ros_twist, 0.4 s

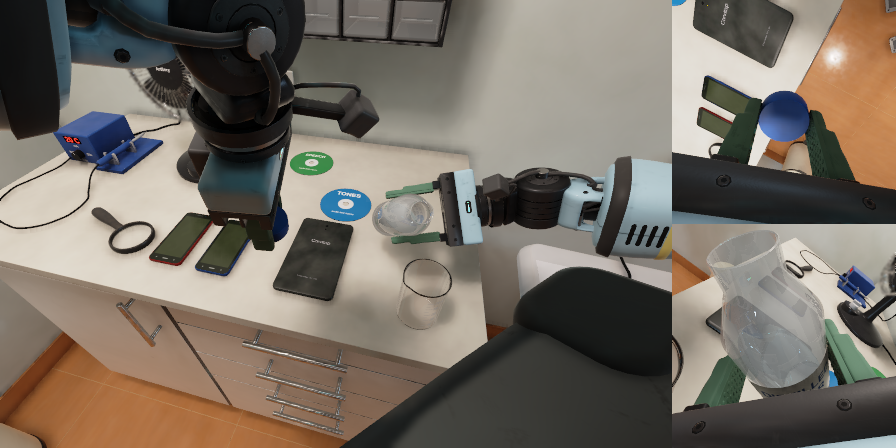R 437 -321 130, 56 79 -24, 67 -26 70, 62. L 413 -108 241, 24 -7 -97, -80 55 -24, 40. Camera 161 -42 471, 62 -37 -69, -51 -86 0

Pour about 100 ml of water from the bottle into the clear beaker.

right_twist: {linear: {x: -0.013, y: -0.027, z: -0.030}, angular: {x: -0.22, y: -0.55, z: 0.00}}
right_gripper: {position: 0.055}
left_twist: {linear: {x: -0.001, y: 0.000, z: -0.001}, angular: {x: -0.01, y: -0.02, z: 0.00}}
left_gripper: {position: 0.001}
